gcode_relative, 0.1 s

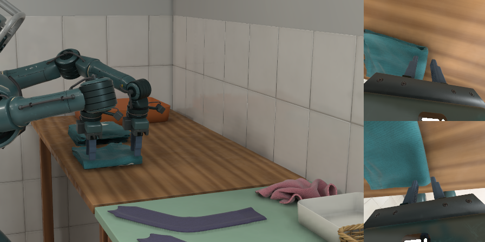R 360 -42 52, 0 17 -98, 0 -98 -17, 33. L 508 -44 53, -1 18 -98, -1 -98 -18, 33. Base. Camera -21 -1893 562, 34 92 -21, 94 -35 1

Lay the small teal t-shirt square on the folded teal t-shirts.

T1 G91 G1 X-0.2 Y0.2 Z-3.3
T2 G91 G1 X-0.7 Y1.6 Z-2.5
